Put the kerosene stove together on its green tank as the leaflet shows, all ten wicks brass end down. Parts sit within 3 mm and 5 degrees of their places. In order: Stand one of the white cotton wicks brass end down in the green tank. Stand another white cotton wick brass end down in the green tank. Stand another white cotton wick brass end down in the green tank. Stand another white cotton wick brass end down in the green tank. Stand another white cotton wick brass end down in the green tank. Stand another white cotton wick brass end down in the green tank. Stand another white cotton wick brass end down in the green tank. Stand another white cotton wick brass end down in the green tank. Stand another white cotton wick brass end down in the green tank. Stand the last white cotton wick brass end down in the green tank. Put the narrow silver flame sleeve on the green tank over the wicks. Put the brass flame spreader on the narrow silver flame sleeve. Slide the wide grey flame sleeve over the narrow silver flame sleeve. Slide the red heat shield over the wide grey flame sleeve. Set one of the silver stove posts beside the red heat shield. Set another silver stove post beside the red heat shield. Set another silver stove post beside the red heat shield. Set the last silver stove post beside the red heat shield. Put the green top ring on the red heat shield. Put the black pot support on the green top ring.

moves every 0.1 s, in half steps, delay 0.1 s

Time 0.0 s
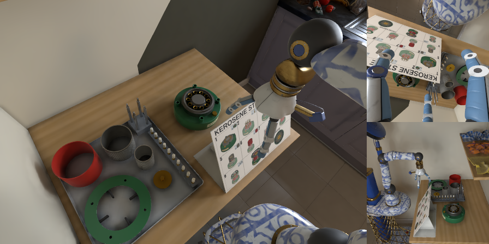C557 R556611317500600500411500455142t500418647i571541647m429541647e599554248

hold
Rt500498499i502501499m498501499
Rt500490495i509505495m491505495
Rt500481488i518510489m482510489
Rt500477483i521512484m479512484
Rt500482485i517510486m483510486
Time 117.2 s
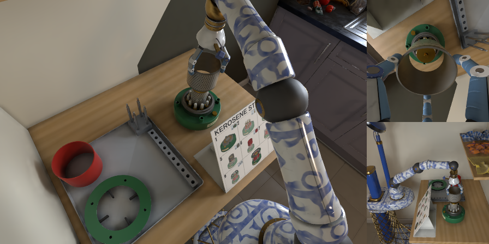C557 R526623387495600503405495531111t500435647i554531647m445530647e555577311

hold
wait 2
Rt499519500m527486498
hold
hold
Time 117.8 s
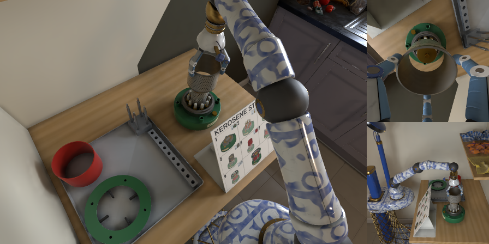C557 R527624388495600503405495531111t500435647i554531647m445530647e555577310

R499520498
R498542497
R498558497499500498500
R499568498e482502494
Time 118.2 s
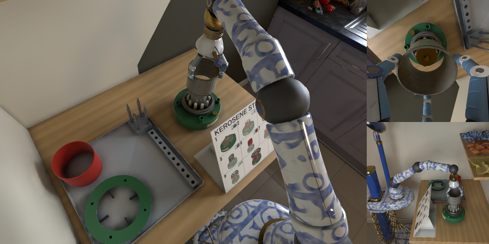C557 R526632387496600503405495531111t500435647i554531647m445530647e554576309

R500574500
R500570500502500499500
R502556499
R502542499t499519500i474485498
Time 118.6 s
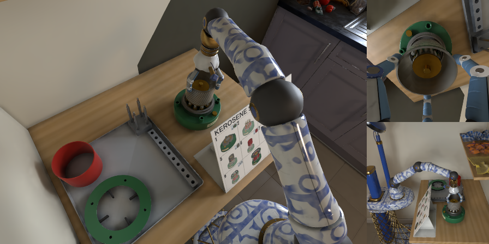C557 R526647387496600503405496531111t500435647i554531647m445530647e551577308

R502528499
R502518499
R500512500
R500510500
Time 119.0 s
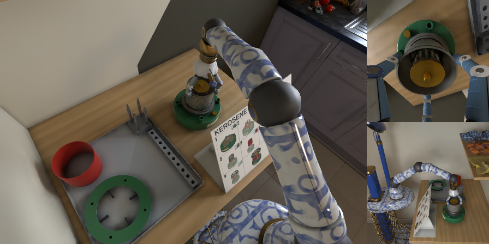C557 R526652387496600503405496530111t500435647i554531647m445530647e551578309

hold
R500500500
hold
Rt499519501i474485499
Rt499514501i480488500m520489500
Rt500505501i493496501m507496501
Rt500499500i500501500m499500500
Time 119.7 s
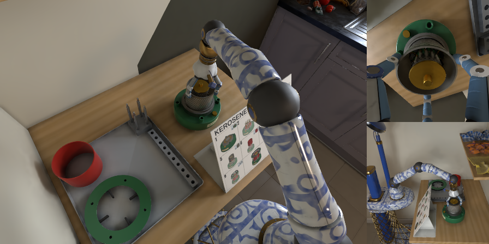C557 R526653387496600503405496531113t500433647i555531647m444531647e551578309

R500496500i501501500m499501500
R500494500t500499500i501501500m499501500
R502478499t500498500i502501500m499501500
R502460499t500498500i502501500m498501500
R499448498500502500500t500493500i507504500m493504500
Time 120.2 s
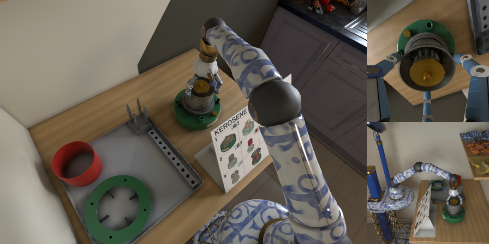C557 R526648387496600503405496531118t500431647i557533647m442532647e551577308

R495442497498504501500t500489500i511507500m489507500
R479432486500508503500t500488499i514509498m486509498
R459426474500510503500t500486496i515509495m486509495
R437440458500514503500t500484492i515509492m486509492
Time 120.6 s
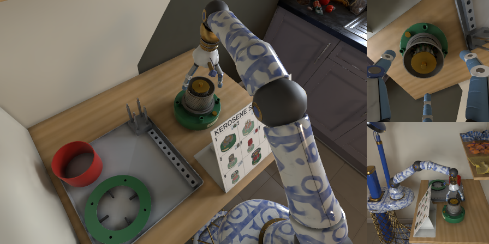C557 R522634384495600503407494536142t500417645i572542645m427541645e551574306

R419460449501516504500t500484491i513507491m488508491
R410480444501518507500t500489493
R407492441501520507500t500495497
R409504439498520507500t500500499m498501499
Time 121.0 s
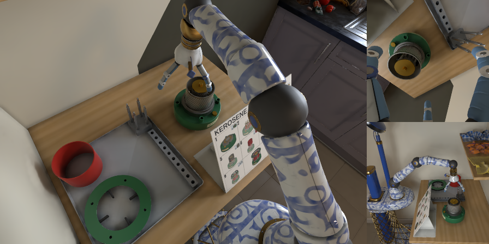C557 R503629372492600505413490548142t500401636i584548637m416549637e545569297

R409510439498522507500
R409516442499522508500
R410518441499522508500e463500460
R410522441499524508500
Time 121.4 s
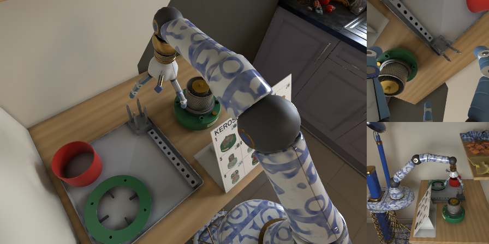C557 R483632359487599506423486562142t500402636i585549636m415549637e538569289

R410524441499524508500
R411524443499524508500
R411526443497524510500
R411526443497522510500
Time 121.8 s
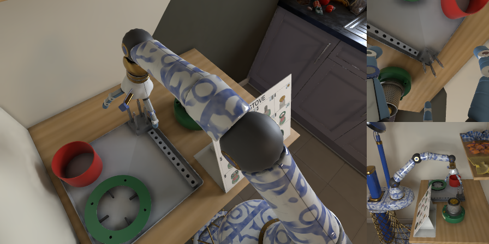C557 R464637346482598507437483575142t500402636i585549636m415549637e530571282

R413526444499522508500
R411526443497522510500
R411528443497522510500
R413530444497520510500
